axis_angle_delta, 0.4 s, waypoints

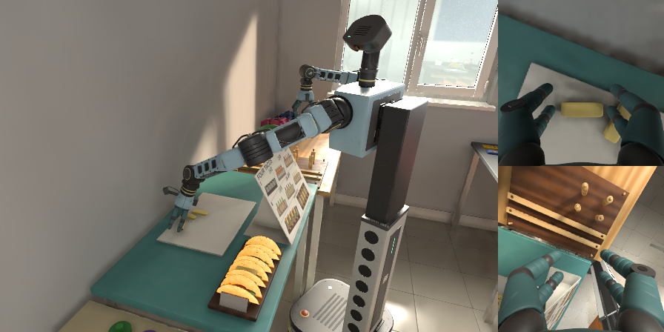R 455 -199 1147, 0 0 -100, -67 -74 0, 53, tips 19 -35 131, 19 35 131, -19 35 131, -19 -35 131. L 480 595 875, 26 26 -93, 71 -71 0, 80, tips 19 48 131, 19 -47 132, -19 -48 131, -19 48 131. Base. Camera -494 1212 1629, 62 -66 -42, -72 -69 1

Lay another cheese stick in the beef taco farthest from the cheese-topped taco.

right position: 0.0 0.0 0.0; gripper: 5.4; thumb: 0.0 0.0 0.0; index: 0.0 0.0 0.0; middle: 0.0 0.0 0.0; ring: 0.0 0.0 0.0
left position: 0.0 0.0 -0.7; rotation: 0.78 -0.60 -0.19 0.2; gripper: 7.8; thumb: 0.0 -0.2 0.0; index: 0.0 0.2 0.0; middle: 0.0 0.2 0.0; ring: 0.0 -0.2 0.0
base: 0.0 0.0 0.0
